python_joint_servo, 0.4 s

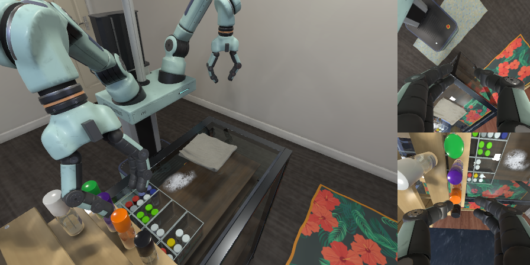R joints 35 36 21 46 -48 86 -138, 709 -609 1159, 37 1 -93, -1 100 1, 46, tips 0 -35 177, 15 33 178, -15 34 178. L joints -3 25 34 103 -56 84 -110, 498 64 1111, 0 0 -100, 71 71 0, 46, tips 0 35 177, 15 -34 178, -15 -33 178. Torso joints 526. Camera 973 -700 1487, -50 61 -61, 78 63 -1
right.servo_j([0.612, 0.633, 0.372, 0.798, -0.830, 1.502, -2.413])
right.gripper.move(0.046)
right.move_thumb(0.000, -0.035, 0.177)
right.move_index(0.015, 0.033, 0.178)
right.move_middle(-0.015, 0.034, 0.178)
left.servo_j([-0.049, 0.440, 0.587, 1.801, -0.983, 1.472, -1.911])
left.gripper.move(0.046)
left.move_thumb(0.000, 0.035, 0.177)
left.move_index(0.015, -0.034, 0.178)
left.move_middle(-0.015, -0.033, 0.178)
torso.move(0.526)

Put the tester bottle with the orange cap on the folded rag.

right.servo_j([0.614, 0.697, 0.355, 0.672, -0.845, 1.558, -2.488])
right.move_thumb(0.000, -0.036, 0.177)
right.move_index(0.015, 0.034, 0.178)
left.servo_j([-0.049, 0.441, 0.586, 1.800, -0.984, 1.474, -1.913])
left.move_index(0.015, -0.033, 0.178)
left.move_middle(-0.015, -0.034, 0.179)
